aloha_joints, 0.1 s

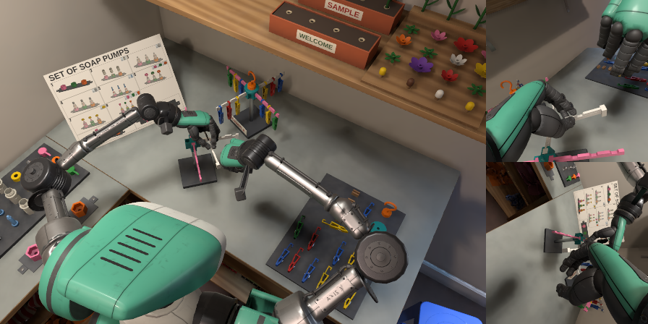R joints 140 40 -104 112 108 -57 -22, 482 -24 268, 39 -18 -90, 9 98 -16, 21, tips 15 29 124, 24 65 126, 7 65 125, -10 40 65, -22 39 60. L joints 92 55 -63 101 103 -60 3, 552 104 235, -8 -35 -93, -71 67 -20, 0, tips 15 -39 124, 24 -52 126, 6 -54 125, -10 -43 56, -22 -42 51. Torso joints 178. Base. Camera -103 -246 1181, 54 20 -82, 35 -94 0
[1.598, 0.961, -1.102, 1.759, 1.803, -1.051, 0.058, 0.00, 0.015, -0.039, 0.124, 0.024, -0.052, 0.126, 0.006, -0.054, 0.125, -0.010, -0.043, 0.056, -0.022, -0.042, 0.051, 2.438, 0.704, -1.813, 1.958, 1.885, -0.990, -0.387, 0.21, 0.015, 0.029, 0.124, 0.024, 0.065, 0.126, 0.007, 0.065, 0.125, -0.010, 0.040, 0.065, -0.022, 0.039, 0.060, 0.178, 0.000, 0.000, 0.000]

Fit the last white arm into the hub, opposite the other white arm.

[1.641, 1.134, -1.138, 1.941, 1.550, -1.037, 0.549, 0.00, 0.018, -0.056, 0.117, 0.021, -0.043, 0.122, 0.005, -0.047, 0.121, -0.010, -0.042, 0.056, -0.022, -0.042, 0.051, 2.481, 0.749, -1.823, 1.999, 1.900, -1.009, -0.197, 0.21, 0.015, 0.028, 0.124, 0.024, 0.065, 0.126, 0.007, 0.065, 0.125, -0.010, 0.040, 0.065, -0.022, 0.039, 0.060, 0.178, 0.000, 0.000, 0.000]
